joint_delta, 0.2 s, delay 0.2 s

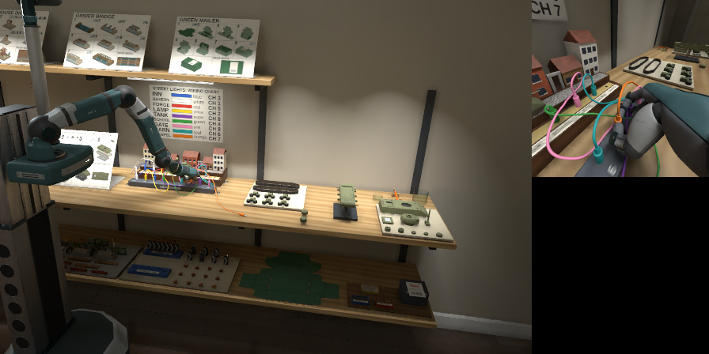R joints -51 66 92 -30 52, 450 545 53, -12 61 -79, 98 22 1, 0, tips 17 35 106, 22 56 109, 6 45 63. Torso joints 787. Base. Camera 1104 -1371 822, -13 93 -35, 99 15 4

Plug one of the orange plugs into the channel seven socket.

R501429546529482499t502511494i499488493m500500500 B500500500
